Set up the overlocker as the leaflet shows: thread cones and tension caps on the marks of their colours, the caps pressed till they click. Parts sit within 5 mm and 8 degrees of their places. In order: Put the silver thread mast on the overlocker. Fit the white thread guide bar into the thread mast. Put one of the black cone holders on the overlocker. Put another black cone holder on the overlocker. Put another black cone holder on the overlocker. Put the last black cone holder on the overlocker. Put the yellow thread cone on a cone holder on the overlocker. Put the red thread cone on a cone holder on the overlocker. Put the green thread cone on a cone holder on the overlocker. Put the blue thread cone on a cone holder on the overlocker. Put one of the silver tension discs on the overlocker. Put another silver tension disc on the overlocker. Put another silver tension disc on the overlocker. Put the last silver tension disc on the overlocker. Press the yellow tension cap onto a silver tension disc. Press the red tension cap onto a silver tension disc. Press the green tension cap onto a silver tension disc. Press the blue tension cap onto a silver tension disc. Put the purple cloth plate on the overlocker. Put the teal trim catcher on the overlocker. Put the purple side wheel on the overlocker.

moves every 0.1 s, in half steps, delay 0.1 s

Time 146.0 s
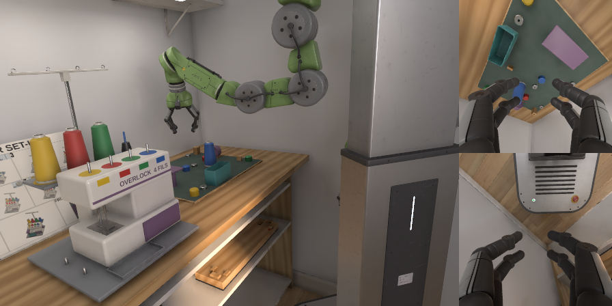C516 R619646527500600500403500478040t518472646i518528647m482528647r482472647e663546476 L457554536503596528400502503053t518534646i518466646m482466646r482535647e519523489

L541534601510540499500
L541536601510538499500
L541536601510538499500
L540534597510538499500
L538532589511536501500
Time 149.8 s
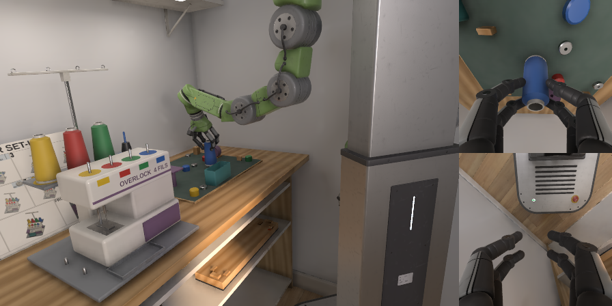C516 R618646527500600500403500478040t518472646i518528647m482528647r482472647e663546476 L473581575521592533416500554031t518523646i518477646m482480645r482521645e516535503

L472434439494476500500i500514495
L462438417491466498500t500490497i500517494m500512496r500487496
L457440408489462499500t500488496i500519493m500514495r500485495
L457442406490462501500t500487496i500520493m500515495r500484495
L457442406490462501500r500484494
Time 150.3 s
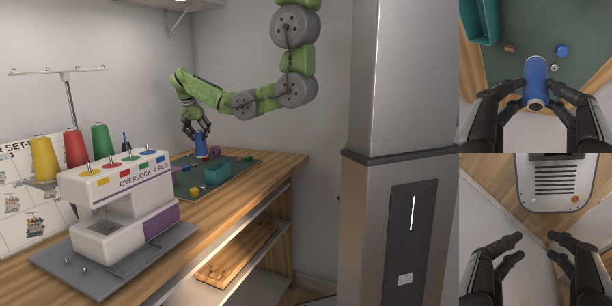C516 R618645527500600500403500478040t518472646i518528647m482528647r482472647e663546475 L463564555511594531404502527030t519523645i518477646m482481645r482521645e517528495

L457442406492462500500i500520492m500514495
L457442408492462500500
L457444408494460500500
L457442408494460500500
L457442406494462502500
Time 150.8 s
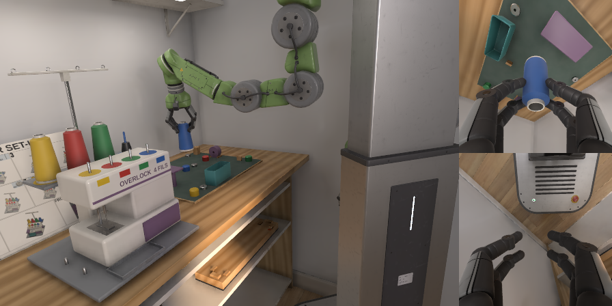C516 R618645527500600500403500478040t518472646i518528647m482528647r482472647e663546476 L452552534502596528400503496029t519523646i518477646m482481645r482520645e516522488

L457442406494462502500
L457444408497462503500
L457442408499460502500e482470474
L457442406499460502500e478476473
L457442408499460504500e474476474
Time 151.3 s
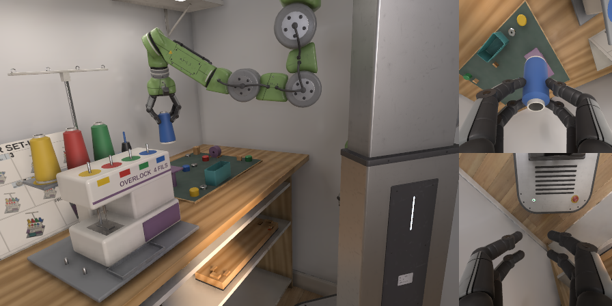C516 R618645527500600500403500478040t518472646i518528647m482528647r482472647e663546476 L439536508490596525409501459029t519523646i518477646m482481645r482520645e512511480

Re501506498 L458444410501462504500e478468473
L458442410501462504500e475466472
Re502504499 L459442408501462504500e475464470
L459440408504460505500
L460444412504462505500
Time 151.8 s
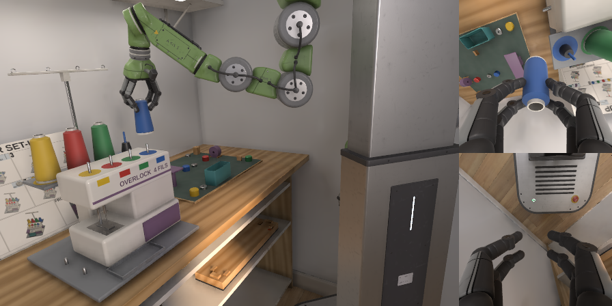C516 R618646527500600500403500478040t518472646i518528647m482528647r482472647e663547475 L427521485479596521428500430029t519523646i518477646m482481645r482520645e505503472

L462446417504464507500t499487495i501520492m501513496r501485495
L471462434504472505500
L482482457503482503500
L492498479501490502500
L500504494
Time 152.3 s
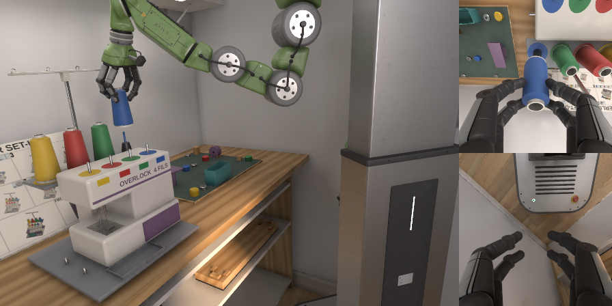C516 R618645526500600500403500478040t518472646i518528647m482528647r482472647e663547475 L420514470472594519445501417029t519523645i518477646m482481645r482520645e501498466

hold
hold
L502500501
hold
hold
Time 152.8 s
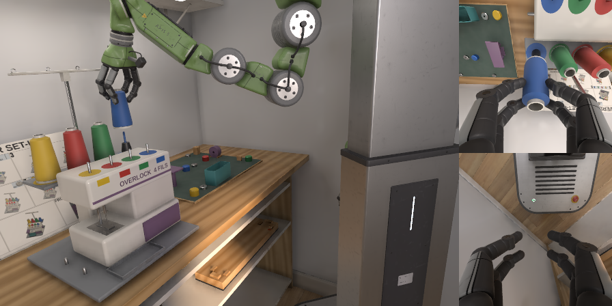C516 R618645527500600500403500478040t518472646i518528647m482528647r482472647e663547475 L420515470472594518445500416029t519523645i518477646m482481645r482520645e501498466

hold
hold
L504496501
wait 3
L504508499
L504516499
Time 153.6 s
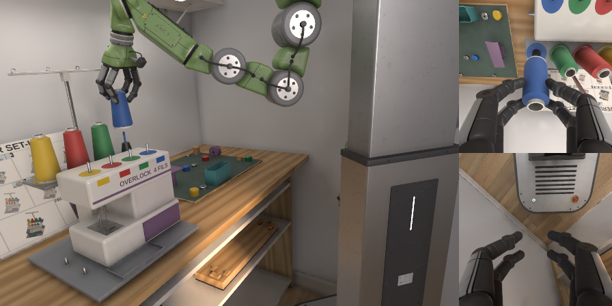C516 R618645527500600500403500478040t518472646i518528647m482528647r482472647e663547475 L420515470472594518445500416029t519523645i518477646m482481645r482520645e501499467

L504518499i501521492m501513496r501485495
L502516499
L502522499i501521491m501513496r501486495
L502530501
L504538501i501521491m501513496r501486495
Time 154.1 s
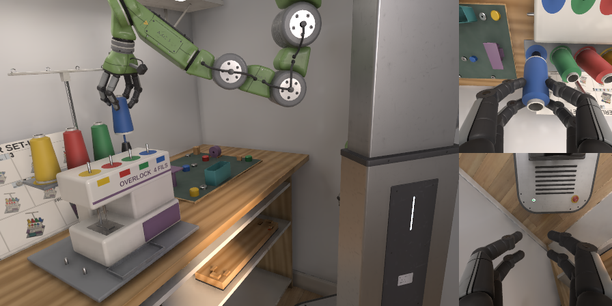C516 R618645527500600500403500478040t518472646i518528647m482528647r482472647e663547475 L420520470472594518445500416029t519523645i518477646m482481645r482520645e502503467

L502544499i501520492m501512496r501485495
L502548499i501520492m501512496r501485495
L502546499i501521492m501512496r501486495
L504538501i501521492m501512496r501486495
L504526501i501521492m501512496r501486495
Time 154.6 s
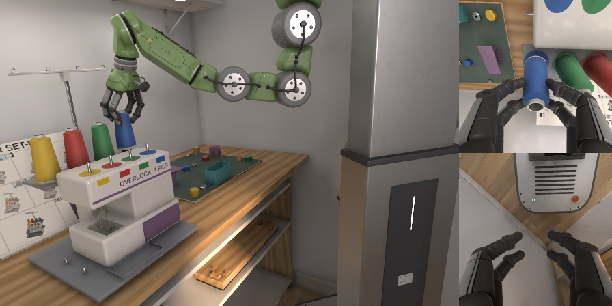C516 R618645527500600500403500478040t518472646i518528647m482528647r482472647e663547475 L420533470472594518445500416029t519523645i518477645m482481645r482520645e504513467

L504514499i501521492m501512496r501486495
Li501520492m501512497r501486496
Li501520492m501512497r501486496
Li501521491m501512496r501486495
L502500501t500490496i501516494m501509497r501489496
Lt500497499i500505498m500503499r500496499
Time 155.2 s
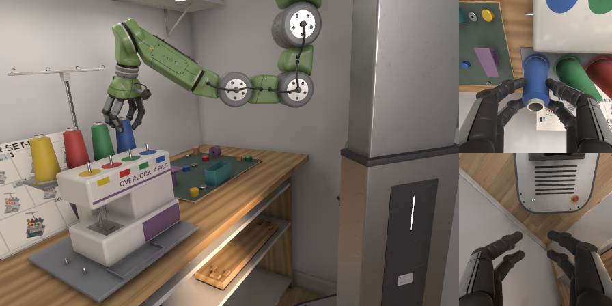C516 R618645527500600500403500478040t518472646i518528647m482528647r482472647e663547475 L420535470472594518445500416029t519523645i518478645m482481645r482521645e504514467

Lt500501500i500499500m500499500r500501500
Lt500501500i500499500m500499500r500501500
Lt500501500i500498500m500498500r500501500
Lt500502500i500498500m500498500r500502500
L502498499t500506500i500494500m500492500r500507500
L502498499t500508501i500494501m500491501r500509501
Lt500505501m500492501r500508501
Li500497501r500504501
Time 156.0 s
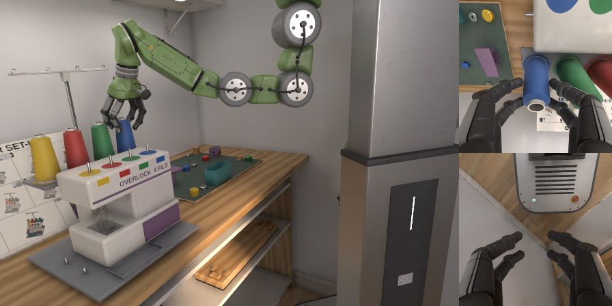C516 R618645527500600500403500478040t518472646i518528647m482528647r482472647e663547475 L420536470472594518445500416043t519530646i518471646m482473646r482528646e504514467

Lr500501500
hold
L502492499m500499500
L502470499
L503442503
L510422520496508501500
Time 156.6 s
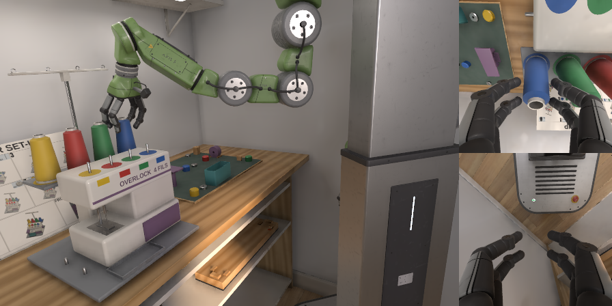C516 R618645527500600500403500478040t518472646i518528647m482528647r482472647e663547475 L420533470472594519445500416048t519532647i518468647m482469646r482532646e504513467

L516424543494518500500
L524462570489528499500
L532510589487534499500
L534542596487536499500
Re500498500 L534550596487538498500e514542542
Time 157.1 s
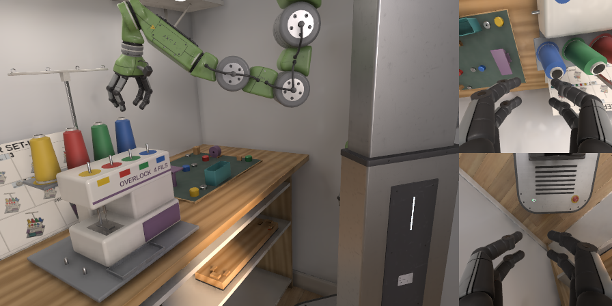C516 R619645527500600500403500478040t518472646i518528647m482528647r482472647e663547475 L424522483475595517431495427048t519532647i518468647m482468646r482532646e505505473

L534552596487540498500
L534552596489540497500
L533552594489538497500e517524539
L533550594491538496500e517516537
L534550596491538496500e515514537
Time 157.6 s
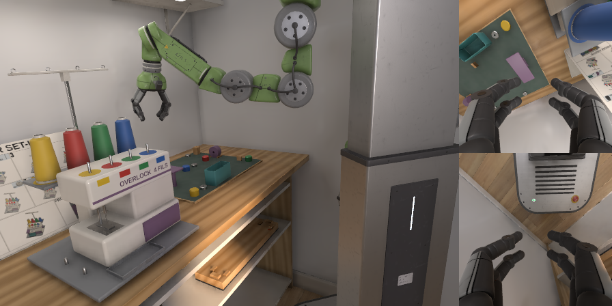C516 R618645527500600500403500478040t518472646i518528647m482528647r482472647e663546475 L433536508482597513411489456048t519532647i518468647m482468646r482532646e509514483

L534550596491540498500e513512538
L534552596491540498500e511512538
Re500498500 L535550594493538496500e503516541
L535552594493538496500
L533550594493540496500
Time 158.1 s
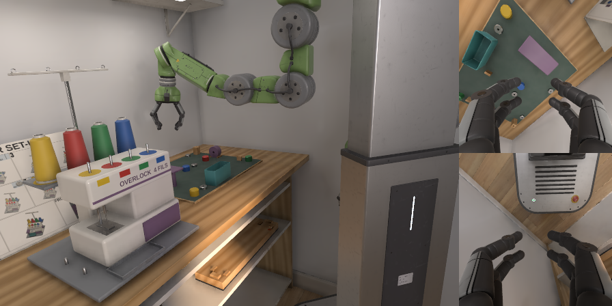C516 R618645527500600500403500478040t518472646i518528647m482528647r482472647e663546475 L442551535490599508401490494048t519532647i518468647m482468646r482532646e511518496

L533552594495540495500
L534550596495540495500
L533550594497540497500
L533550594497540497500
L535550594496538495500
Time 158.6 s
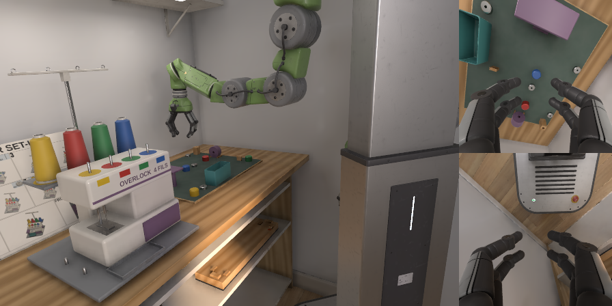C516 R618645527500600500403500478040t518472646i518528647m482528647r482472647e663546475 L451565560497600505405495530048t519532647i518468647m482468646r482532646e509521509

L532552591498538494500
L525568572499530496500
L518580549499520498500
L510574522502510499500
L504556505
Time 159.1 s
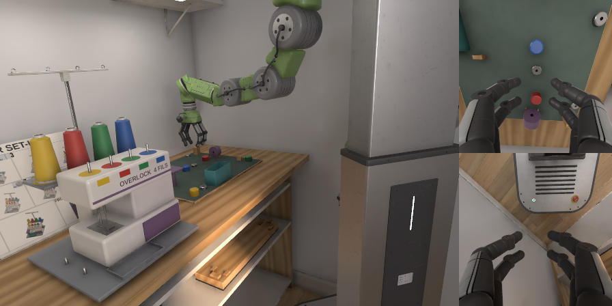C516 R618646527500600500403500478040t518472646i518528647m482528647r482472647e663546475 L457583579502600501416501554048t519532647i518468647m482468646r482532646e507522520

L499534498
L499516498
L501504498
L501500498
hold
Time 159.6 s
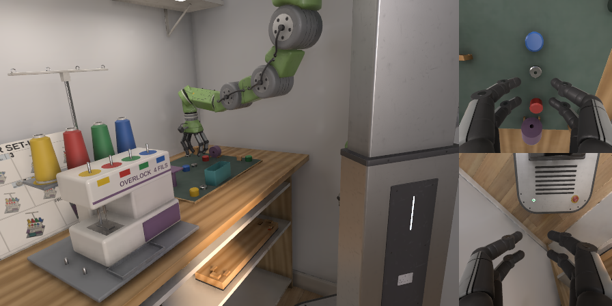C516 R618645527500600500403500478040t518472646i518528647m482528647r482472647e663546475 L457590579502600502416500555048t519532647i518468647m482468646r482532646e508524520

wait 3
L501498498
hold
L501498498
hold
hold
L503518497t500499500i500501500
L503538497499500502500t500495499i500507498m500506499r500493499
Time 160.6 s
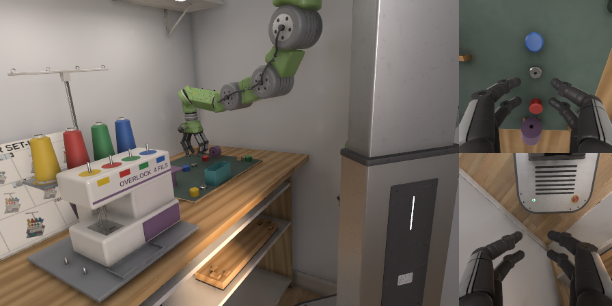C516 R618645527500600500403500478040t518472646i518528647m482528647r482472647e663546475 L457590579502600503416500554048t519532647i518468647m482468646r482532646e508524520

L503550497t500498500i500503500m500502500r500498500
L502550499t500497500i500504500m500504500r500496500
L501544498t500491498i500512497m500512497r500488497
L501530498t500498500i500503500m500503500r500497500
L501514498t500502501i500497501m500498501r500503501
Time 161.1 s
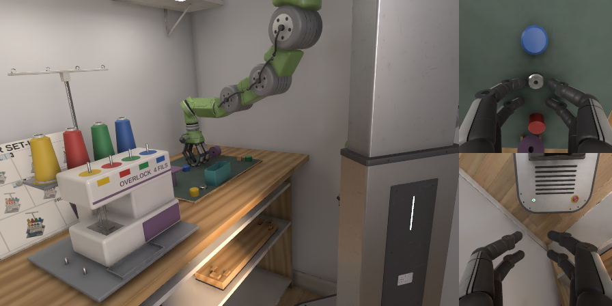C516 R618645527500600500403500478040t518472646i518528647m482528647r482472647e663546475 L457602579501600502416500554029t519523645i518479645m482478645r482522645e507526521

Li500493502m500494502r500506502
Lt499506502i500491502
Li500491502m500495501r500504500
Lt500500501i500498502m500500501r500499501
Lt500493501i500506502m500507501r500492501
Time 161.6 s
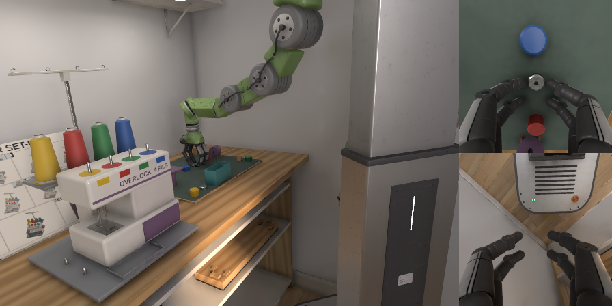C516 R619646527500600500403500478040t518472646i518528647m482528647r482472647e663546475 L457602579500600502416499554033t518525646i518476645m482474646r482527646e507526521

Lt500499500i500500501m500501500r500498500
Lt500494498i500508498m500509498r500491497
Lt500490497i500514496m500513496r500486495
Lt500489497i500515496m500514496r500486496
L501504498
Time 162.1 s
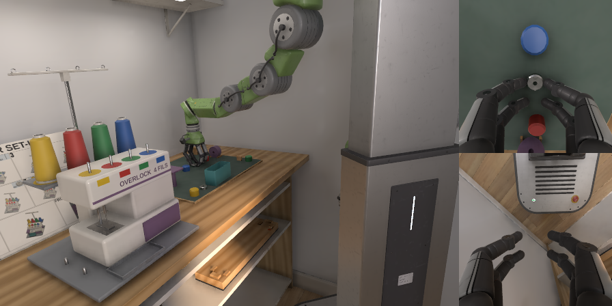C516 R619646527500600500403500478040t518472646i518528647m482528647r482472647e663546475 L457602578500600501416500554025t518519646i518478645m482488643r482513643e507526521

L501482489502498499500
L502456477502494499500t500492498i500515497r500498500
L501442444502486499500i500515496m500501500
L503444410500478500500
L506450390499472498500
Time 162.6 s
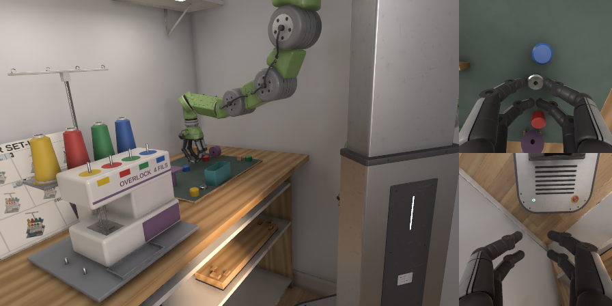C516 R618646527500600500403500478040t518472646i518528647m482528647r482472647e663546475 L457594571500600502412499548024t518520646i518480646m482492642r482509643e510529516

L505450388499472498500
L504452389499472498500
L502454389498472499500
L502454389498472499500
L502454389498472499500
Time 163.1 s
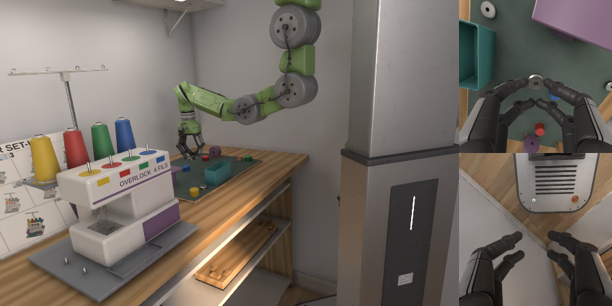C516 R618645527500600500403500478040t518472646i518528647m482528647r482472647e663546475 L458581540499600503403499523024t518520647i518480646m482492642r482508643e520533494

L501452387498470499500
L499452386497470497500
L495452389499472496500
L491454390499472498500
L487454389498472499500
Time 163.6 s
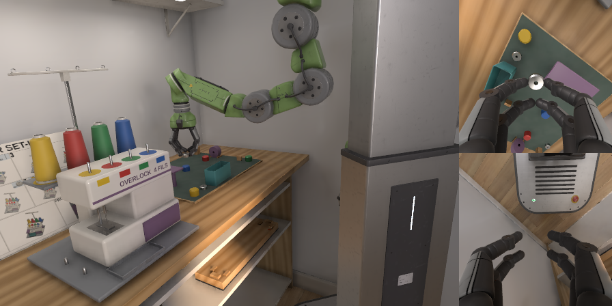C516 R619645527500600500403500478040t518472646i518528647m482528647r482472647e663546475 L456569512499600504400500497024t518520647i518480646m482492642r482508643e525529483

L483452390498472499500
L479452391498470499500
L477452392498470501500
L473452391498472501500
L470452394498472501500
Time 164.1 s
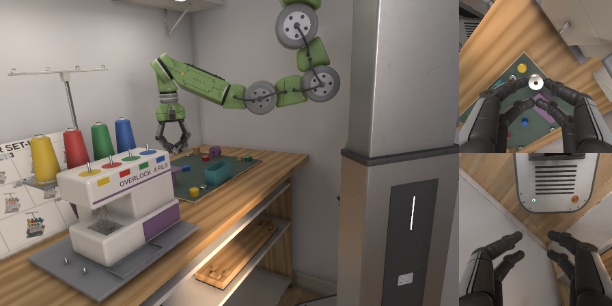C516 R619645527500600500403500478040t518472646i518528647m482528647r482472647e663546475 L451558485499600503404500472024t518520647i518480646m482492642r482508643e523521475

L466452397498472499500
L463454398498472499500
L459454399498472501500
L457454400499472502500
L454454397498472501500t501498500
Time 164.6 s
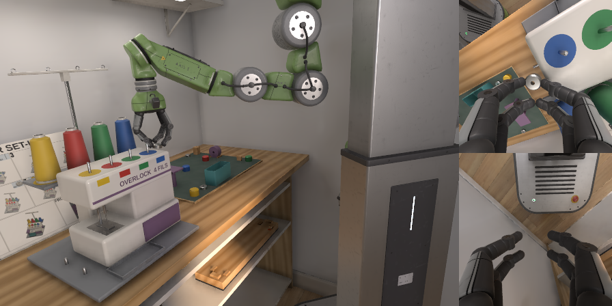C516 R619646527500600500403500478040t518472646i518528647m482528647r482472647e663546475 L440546459499600503414500449007t518512644i518489644m482492642r482508643e512510467

L449454402500472500500t500496499i500508498m500503500r500497499
L447454403499472502500t500505502i500492504m500492504r500508504
L451456408499474502500r500508504
L470468440499482502500t500505503
hold
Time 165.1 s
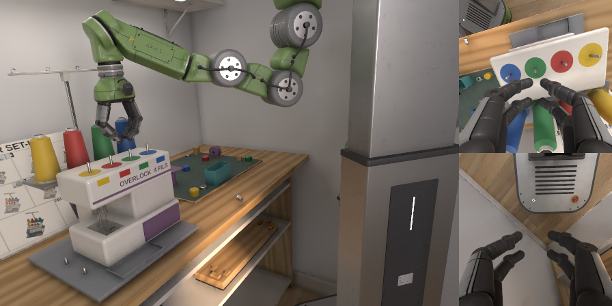C516 R618645526500600500403500478040t518472646i518528647m482528647r482472647e663546475 L428536436499600503427502431014t518516646i518486646m482486646r482515646e498498456

hold
hold
hold
hold
hold
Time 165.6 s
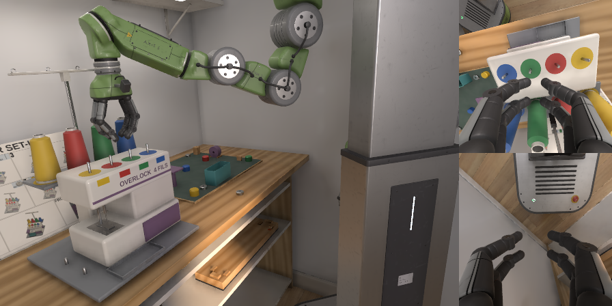C516 R619645527500600500403500478040t518472646i518528647m482528647r482472647e663546475 L428535436498600502428500431015t518516647i518485646m482485646r482516646e498499456

L502498499
hold
hold
hold
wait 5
L502486501t500501499i500499500m500499500r500501500
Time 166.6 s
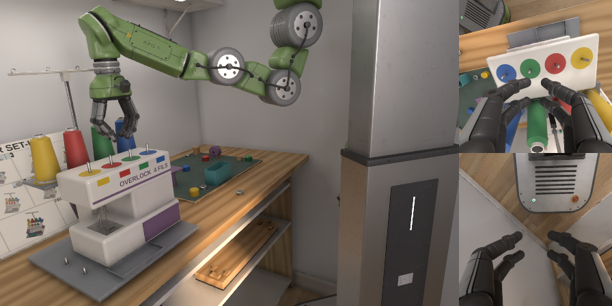C516 R618645527500600500403500478040t518472646i518528647m482528647r482472647e663546475 L428536436498600502428500431015t518516647i518485646m482485646r482516646e498499456

L502472501t500506499i500493500m500493500r500507500
L502466501t500512499i500488500m500488500r500512500
L502470501t500510500i500489500
L502482501
hold
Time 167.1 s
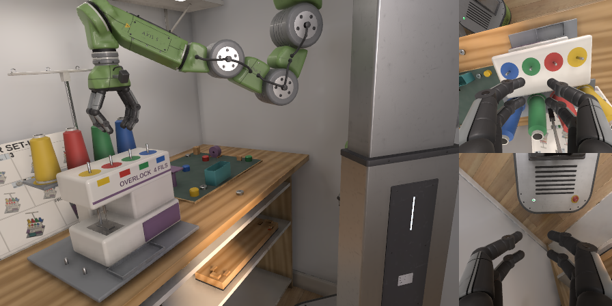C516 R618645527500600500403500478040t518472646i518528647m482528647r482472647e663546475 L428529436498600502428500431037t518527646i518474646m482474646r482526646e498494456

hold
L502498499
hold
B494500498
B482500495
B469500492
B458500490
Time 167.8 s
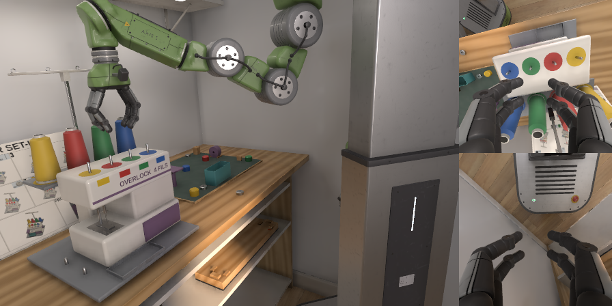C516 R619646525500600499402500478040t518472646i518528647m482528647r482472647e664546472 L428529436498600502427500431039t518527646i518472646m482473646r482528646e499493454

B449501487
B443501485
B440501484
B441501485
B444501486
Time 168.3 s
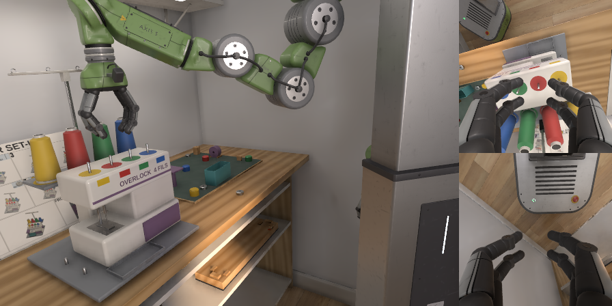C516 R628645494500600500401500483040t518472646i518528647m482528647r482472647e670546437 L433529414498600503424500435039t518527646i518472646m482473646r482528646e504493428

B451500487
B459500489
B470500492
B482500496
hold
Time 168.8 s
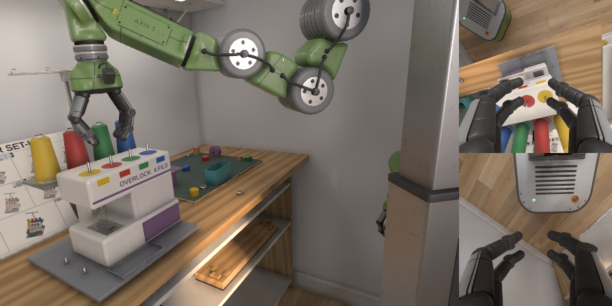C516 R634645471500600501401500487040t518472646i518528647m482528647r482472647e673546416 L436529399498600503421501438039t518527646i518472646m482473646r482528646e507493413

hold
hold
hold
hold
hold
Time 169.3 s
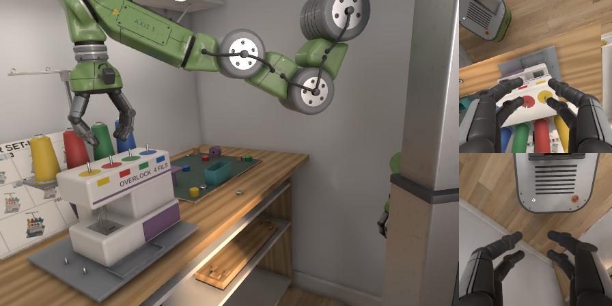C516 R634646472500600500401500487040t518472646i518528647m482528647r482472647e673546416 L436529400499600502421500438039t518527646i518472646m482473646r482528646e507493413

hold
hold
hold
L498498530501498504500
L496498557503496510500
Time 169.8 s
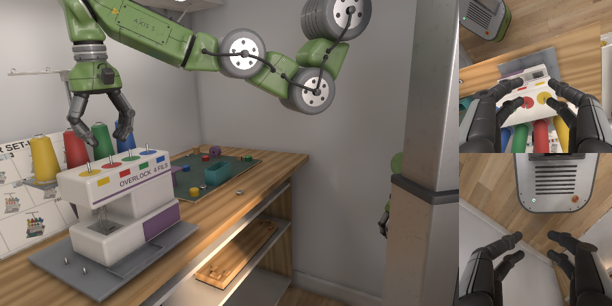C516 R634645471500600500401500487040t518472646i518528647m482528647r482472647e673546416 L436529400498600503421500438039t518527646i518472646m482473646r482528646e508494414

L491498586504492513500
L490498603505492517500
L493502612505490517500
L497504613507490517500
Re500498500 L503506613506490515500e518538543
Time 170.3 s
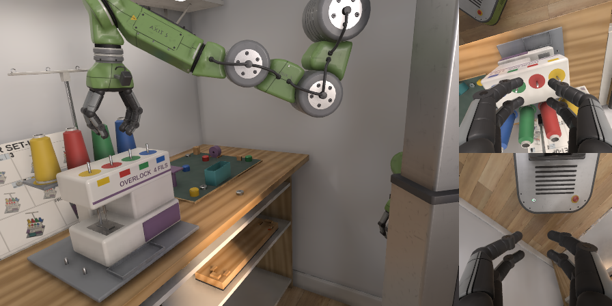C516 R634645471500600500401500487040t518472646i518528647m482528647r482472647e673546416 L433530424485599505427492433039t518527646i518472646m482473646r482528646e513500424

Re500496500 L513510611506490513500e518544541
L524514607505490509500
L534518605506492507500
L545522599505492503500
L556526594504492501500
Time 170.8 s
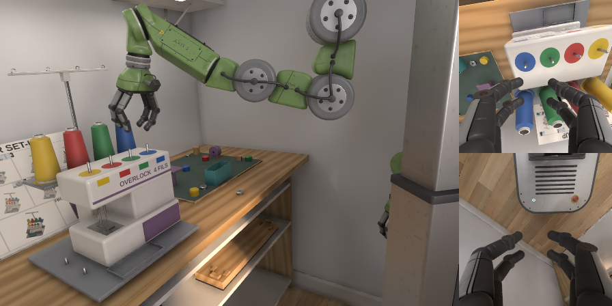C516 R634645471500600500401500487040t518472646i518528647m482528647r482472647e673546416 L438533452475597507434489426039t518527646i518472646m482473646r482528646e521509434

L566530585501492498500
L574532577501492496500
L580534569502492491500
L585536563501494489500
L589538556499494488500
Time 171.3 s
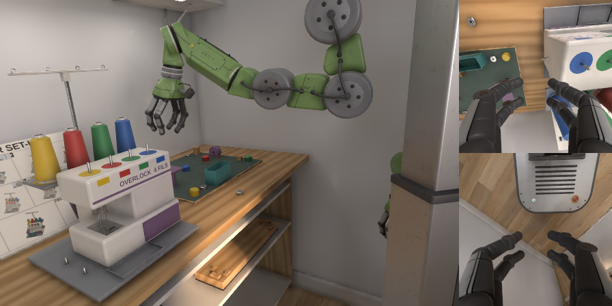C516 R634645471500600500401500487040t518472646i518528647m482528647r482472647e673546416 L456542473478597507439491421039t518527646i518472646m482473646r482528646e533516439

L593540550498494486500
L595542548498494486500
L593540548498494486500
L593540548498494484500
L592542546498496484500
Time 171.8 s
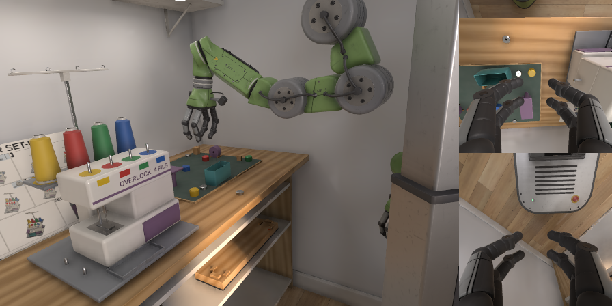C516 R634645471500600500401500487040t518472646i518528647m482528647r482472647e673546416 L480552487487599503443496418039t518527646i518472646m482473646r482528646e543521440

L587554542498496486500
L577566538499496488500
L556584530499496490500
L537598519
L517604508501498496500
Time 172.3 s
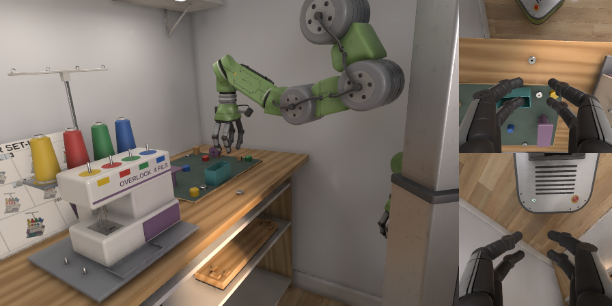C516 R634645471500600500401500487040t518472646i518528647m482528647r482472647e673546416 L498567496496600501446499416039t518527646i518472646m482473646r482528646e548526439

L506600500
L499580498
L498556499
L499534498
L501516498
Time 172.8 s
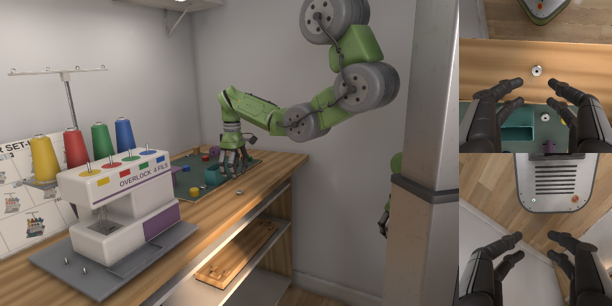C516 R634645471500600500401500487040t518472646i518528647m482528647r482472647e673546416 L500590497499600501447500415039t518527646i518472646m482473646r482528646e550537437

L501504498
hold
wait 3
L500500500
hold
hold
